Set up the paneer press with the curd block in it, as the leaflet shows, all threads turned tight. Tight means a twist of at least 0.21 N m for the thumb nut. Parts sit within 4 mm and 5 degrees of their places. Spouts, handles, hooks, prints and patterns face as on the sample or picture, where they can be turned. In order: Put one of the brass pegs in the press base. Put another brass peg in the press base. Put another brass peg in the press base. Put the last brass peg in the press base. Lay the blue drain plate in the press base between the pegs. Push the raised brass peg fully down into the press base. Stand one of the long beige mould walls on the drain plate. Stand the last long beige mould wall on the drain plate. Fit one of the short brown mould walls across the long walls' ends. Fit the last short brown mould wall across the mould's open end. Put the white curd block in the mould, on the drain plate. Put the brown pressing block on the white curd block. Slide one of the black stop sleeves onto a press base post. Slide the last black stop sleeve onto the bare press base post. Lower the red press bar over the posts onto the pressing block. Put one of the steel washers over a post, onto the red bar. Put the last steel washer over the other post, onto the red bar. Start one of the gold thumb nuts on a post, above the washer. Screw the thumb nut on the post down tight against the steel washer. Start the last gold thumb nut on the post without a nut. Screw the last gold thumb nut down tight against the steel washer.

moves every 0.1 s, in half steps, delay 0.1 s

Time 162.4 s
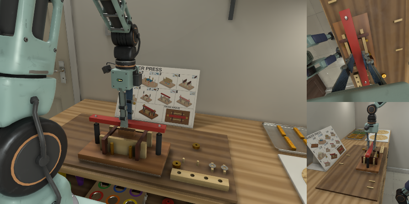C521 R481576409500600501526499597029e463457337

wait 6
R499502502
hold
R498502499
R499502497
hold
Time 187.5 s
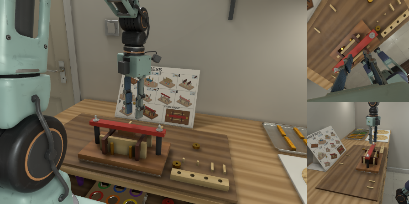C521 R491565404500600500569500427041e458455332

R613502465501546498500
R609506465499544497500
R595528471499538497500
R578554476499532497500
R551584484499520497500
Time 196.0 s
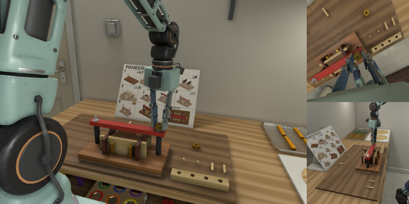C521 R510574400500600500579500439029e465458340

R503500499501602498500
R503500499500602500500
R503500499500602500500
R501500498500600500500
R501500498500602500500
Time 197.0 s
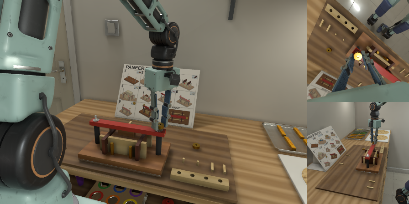C521 R510574400501600501416501446028e460458343

R500500500500602500500
R500500500500596500500
R503500499499582502500
R502500501499560502510
hold
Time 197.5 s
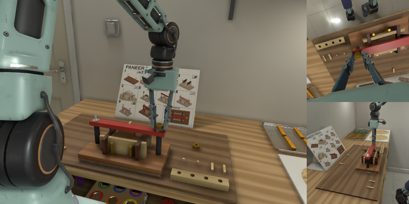C521 R510574400501600501405500533028e457459346

R500500500501494498500
R497500501500466500500
R499500502500446500500
R502500501500422500500
R500500500500400500500
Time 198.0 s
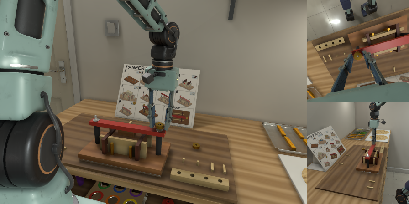C521 R510574401501600501403500523039e457459345

R500500500500394500500
R500500500500392500500
R500500500501392498500
R500500500500392500500
R500500500500390500500
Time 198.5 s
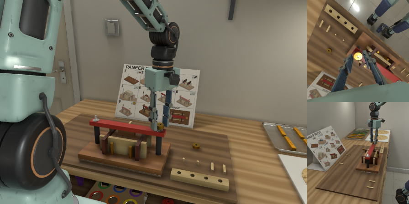C521 R510574401501600501427501432039e461458343

R500500500500392500500
R501500498500394500500
R500500500500392500500
R500500500500390500500
R500500500500392500500
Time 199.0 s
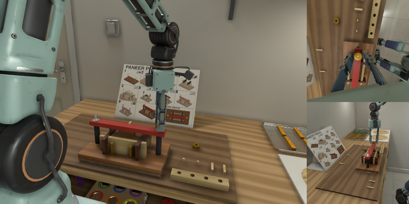C521 R510574401501600501520501402039e464458341

R500500500500394500500
R500500500500392500500
R498500499500392500500
R498500499500392500500
R500500500500392500500
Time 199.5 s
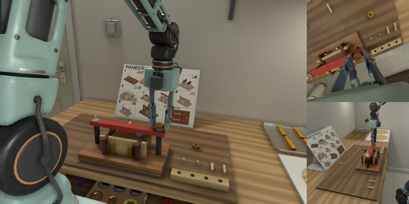C521 R510574401501600501594500466039e466458339

R500500500500392500500
R500500500500392500500
R500500500500392500500
R500500500500392500500
R500500500500394500500
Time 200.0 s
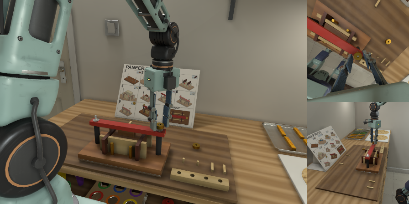C521 R510574401501600501577499564039e469458338

R500500500500392500500
R500500500500392500500
R500500500500392500500
R500500500500396500500
R500500500500414500500
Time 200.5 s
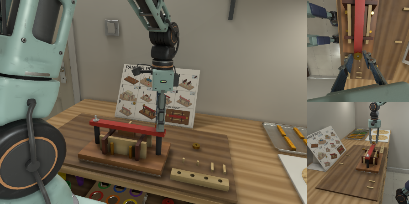C521 R510574401501600500486500599038e471458336

R500500500500436500500
R500500500500464500500
hold
hold
R502500501502508501487
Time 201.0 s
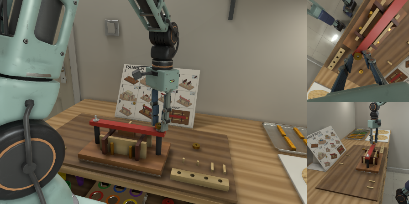C521 R510574401501600500440500580039e472458336

R502502501502516501500
R500502500500534500500
R498500499498554499500
R498500499500578500500
R498500499500598500500
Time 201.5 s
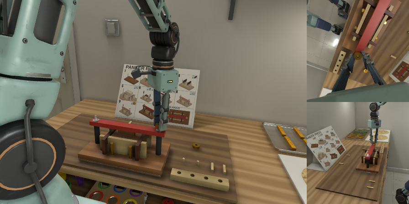C521 R510574401501600501462500592028e472458336

R498500499500608500500
R500500500500608500500
R500500500500608500500
R499500502500608500500
R499500502500610500500
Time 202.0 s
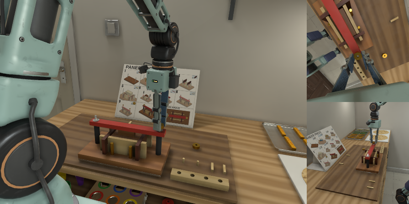C521 R510574401501600501555499583028e469458337

R499500502500604500500
R499500502502578501500
R499500502502550501500
R501500503500538500500
R501500503500536500500
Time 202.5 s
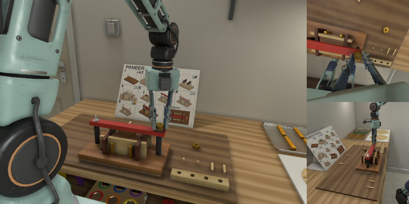C521 R510574400501600501598499517028e467458338

R501500503500536500500
R501500503500540500500
R501500503502564501500
R501500503503592499500
R501500503501606498500
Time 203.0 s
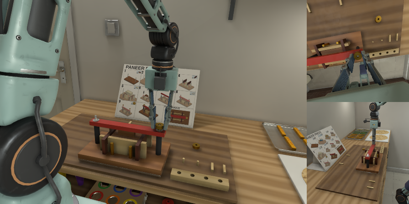C521 R510574400501600500597500474028e467458339

R502500501500608500500
R502500501500608500500
R502500501500608500500
R502500501500608500500
R502500501500606500500
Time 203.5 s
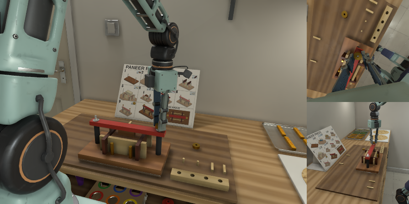C521 R510574401500600500529500404028e464458341

R502500501501608498500
R502500501501608498500
R503498499500608500500
R503498499500608500500e483502511
R503498499500608500500
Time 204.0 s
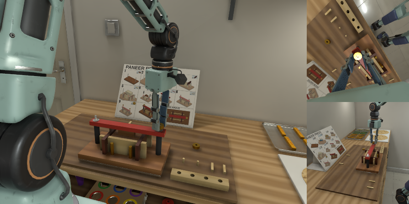C521 R510574401500600501434501425028e462458343

R501498498500608500500
R501498498498608499500
R501498498498606499500
R501498498500588500500
R501498498500564500510
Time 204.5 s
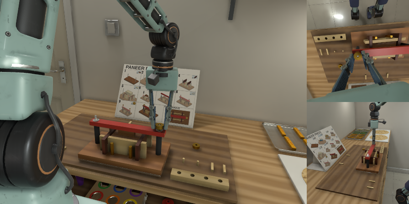C521 R510574401501600501402501517028e457459346

hold
R500500500500496500500
R500502500500466500500
R500502500500444500500
R498500499500422500500
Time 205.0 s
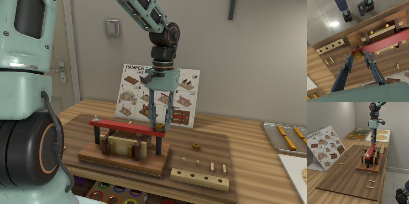C521 R510574401501600501406500534039e457459346

R498500499500402500500
R500500500500394500500
R502500501500392500500
R500500500501392498500
R500500500500392500500
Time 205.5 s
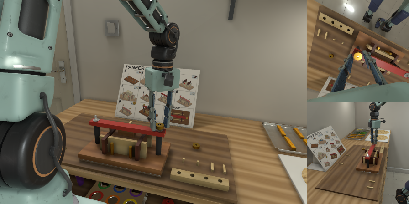C521 R510575401501600500415501448039e460459344

R500500500500390500500
R500500500500392500500
R500498500500392500500
R500500500500392500500
R500500500500392500500
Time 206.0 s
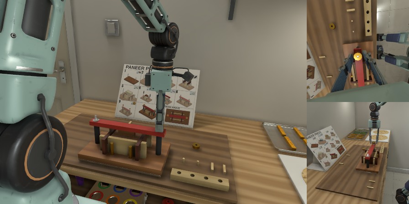C521 R510574401501600501500501400039e463458341

R500500500500392500500
R498500499500392500500
R500500500500392500500
R500500500500392500500
R500500500500392500500
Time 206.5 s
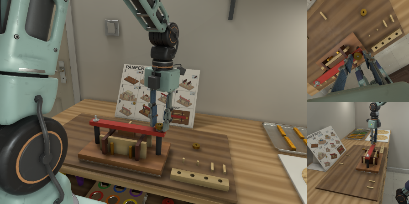C521 R510574401501600501585500448039e466458340

R500500500500392500500
R500500500500392500500
R500500500500392500500
R500500500500394500500
R500500500500392500500
